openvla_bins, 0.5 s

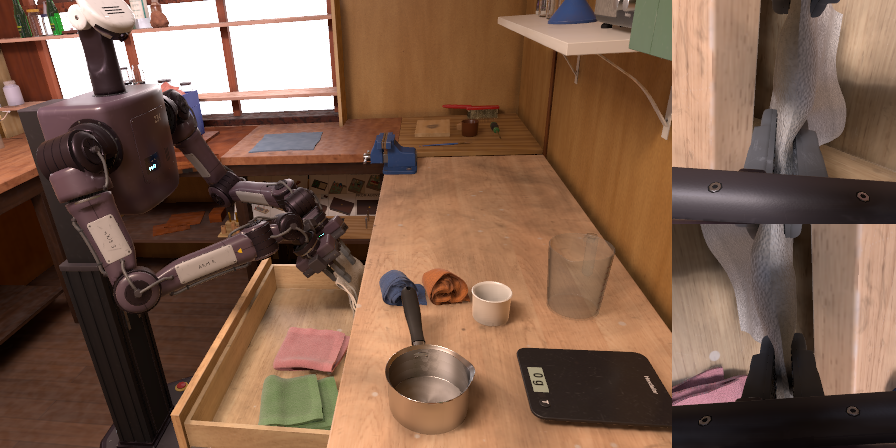R 21 142 1276, 67 65 35, 74 -56 -37, 10. L 35 104 1357, 63 77 11, -74 56 37, 11. Base. Camera 1514, -7 -91 -42

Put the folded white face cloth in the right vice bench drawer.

104 142 137 129 127 129 14 104 142 137 130 127 128 14 128 128 128
